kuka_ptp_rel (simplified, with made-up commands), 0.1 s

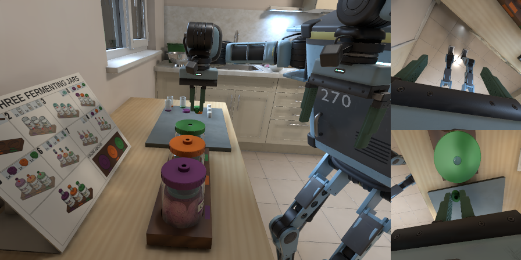R joints 103 49 -70 110 88 -103 -7, 468 -240 183, 0 0 -100, 92 -39 0, 17. L joints 132 34 -90 129 -71 89 -86, 336 107 244, 0 0 -100, 0 -100 0, 110. Torso joints 439. Base. Camera 725 355 396, -36 -84 -41, -93 37 5

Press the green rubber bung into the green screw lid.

R: PTP_REL {A1 0.46, A2 -2.85, A3 -0.54, A4 -2.81, A5 -0.59, A6 0.09, A7 0.01}
R: GRIP(14.3)
L: PTP_REL {A1 0.02, A2 -0.06, A3 0.01, A4 -0.02, A5 0.02, A6 0.01, A7 0.04}
